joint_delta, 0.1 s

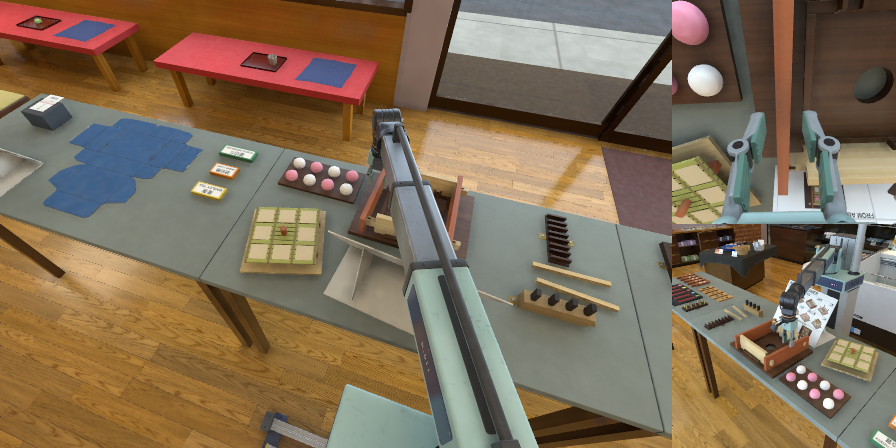R joints -23 87 184 160 0 -87 24, 788 317 122, 0 0 -100, -1 -100 0, 38. Torso joints 704. Base. Camera 25 195 886, 57 20 -79, 33 -94 0

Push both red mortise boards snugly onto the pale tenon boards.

R500478501502500522500500 B500500500
